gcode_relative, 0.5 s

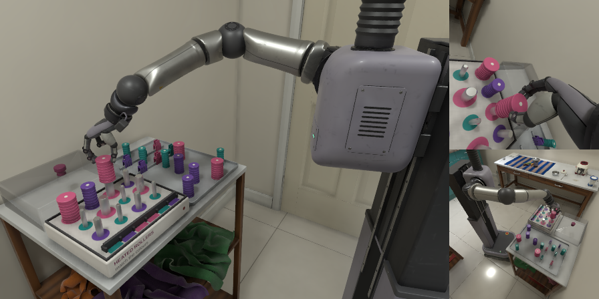R 629 -21 165, 0 -1 -100, 99 13 -1, 35, tips 13 16 104, 20 63 105, 6 64 105, -8 36 47. Base. Camera 201 563 521, 17 -88 -45, -98 -19 1

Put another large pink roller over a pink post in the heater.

G91 G1 X-0.2 Y0.1 Z-39.6 A-0.1 B0.2 C0.0 S19.8
